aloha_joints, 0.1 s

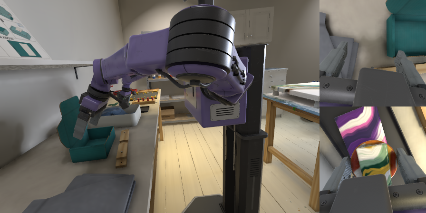R joints 132 69 29 73 -58 -68 39, 551 -603 61, 28 -13 -95, -41 -91 0, 88. L joints 128 57 61 119 -74 -73 76, 535 188 176, 50 -12 -86, -15 -99 5, 94. Torso joints 665. Base. Camera 294 727 363, -3 -97 -25, -99 5 -9
[2.232, 0.990, 1.067, 2.080, -1.288, -1.280, 1.327, 1.00, 2.307, 1.212, 0.502, 1.278, -1.011, -1.186, 0.676, 0.94, 0.665, 0.000, 0.000, 0.000]

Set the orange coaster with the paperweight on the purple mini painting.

[2.234, 0.993, 1.067, 2.083, -1.288, -1.281, 1.328, 1.00, 2.076, 1.046, 0.621, 0.997, -0.786, -1.153, 0.377, 0.87, 0.665, 0.000, 0.000, 0.000]
